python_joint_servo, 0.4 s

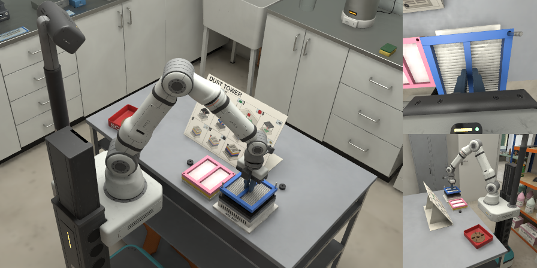R joints 49 23 115 0 43 -50, 363 -355 967, 0 0 -100, 1 -100 0, 11. Torso joints 513. Base. Camera -716 -1026 2283, 58 50 -65, 68 -73 6
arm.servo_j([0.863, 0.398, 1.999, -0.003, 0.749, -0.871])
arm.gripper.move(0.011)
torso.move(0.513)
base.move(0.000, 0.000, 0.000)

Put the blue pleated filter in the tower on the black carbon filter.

arm.servo_j([0.861, 0.444, 2.017, -0.012, 0.682, -0.861])
arm.gripper.move(0.026)
